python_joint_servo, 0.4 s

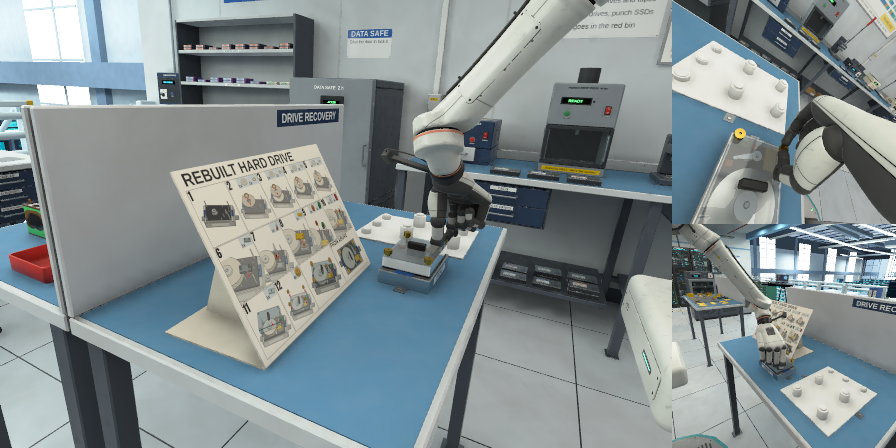R joints 10 23 118 -68 64 113, 510 -221 53, 0 -4 -100, -23 -97 4, 0, tips 23 50 154, 26 81 157, 9 62 95, -14 57 85, -30 57 76. Torso joints 590. Base. Camera 341 657 369, 43 -85 -31, -88 -47 4
arm.servo_j([0.166, 0.407, 2.055, -1.189, 1.112, 1.971])
arm.gripper.move(0.000)
arm.move_thumb(0.023, 0.050, 0.154)
arm.move_index(0.026, 0.081, 0.157)
arm.move_middle(0.009, 0.062, 0.095)
arm.move_ring(-0.014, 0.057, 0.085)
arm.move_little(-0.030, 0.057, 0.076)
torso.move(0.590)
base.move(0.000, 0.000, 0.000)

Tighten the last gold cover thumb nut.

arm.servo_j([0.236, 0.658, 1.628, -0.939, 1.703, 2.115])
arm.gripper.move(0.001)
arm.move_thumb(0.028, 0.069, 0.145)
arm.move_index(0.029, 0.063, 0.146)
arm.move_middle(0.009, 0.064, 0.090)
arm.move_ring(-0.014, 0.059, 0.080)
arm.move_little(-0.030, 0.059, 0.072)
